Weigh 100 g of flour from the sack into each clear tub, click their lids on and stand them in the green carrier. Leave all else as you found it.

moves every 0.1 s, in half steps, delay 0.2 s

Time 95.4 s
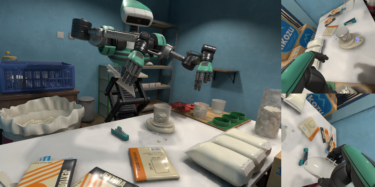C512 R483527430457590498508502400051t518512625i521578626m504577625r487576621l473574609e418472473 L582533468500600500540500592096t515512623i524394624m506394626r490460566l479461560e594505570

R379510508502530500500e417502534
R380510505502530500500
R380510505500528502500
R378510506500528502500
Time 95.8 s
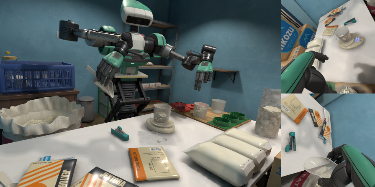C512 R461529431459591506490502400051t518512625i521578626m504577625r487576621l473574609e405474478 L581533468500600500540500592096t515512623i524394624m506394626r490460566l479461560e594505570

R379510508500528500500
R380510505500528500500
R380510505500528500500
R380510505500528500500
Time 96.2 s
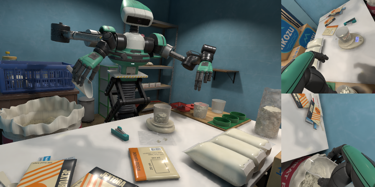C512 R437532432461591514471502404051t518512625i521578626m504577625r487576621l473574609e389476488 L581533468500600500540500592096t515512623i524394624m506394626r490460566l479461560e594505570

R379510508500528500500
R381510507500528500500
R383514509500528500500
R392524511500526502500
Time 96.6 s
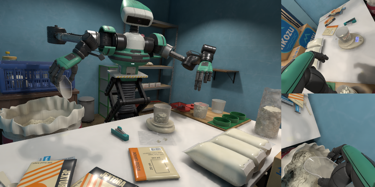C512 R412534433465591521452502412051t518512625i521578626m504577625r487576621l473574609e378478499 L581533468500600500540500592096t515512623i524394624m506394626r490460566l479461560e594505570

R403540517503524503500e481510535
R423558523505520505500e489510523
R438576528506516507500e495508513
R450590533506512509500e500504502
